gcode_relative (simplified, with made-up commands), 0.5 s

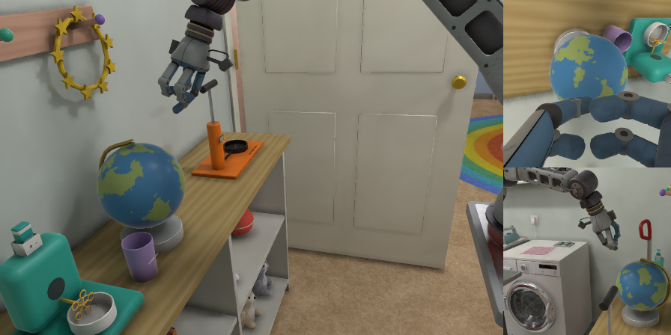R 1009 2 323, 32 30 -90, -8 95 29, 0, tips 1 0 147, 18 11 108, -18 11 108, -18 -11 108. Camera 563 745 562, 32 -85 -43, -94 -32 -7

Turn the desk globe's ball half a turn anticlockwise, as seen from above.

G91 G1 X-1.1 Y0.0 Z-0.2
M100 (thumb) 1.0 -6.0 2.0
M100 (index) 0.0 1.0 5.2
M100 (middle) 0.0 1.9 6.1
M100 (ring) 0.0 -1.9 5.5
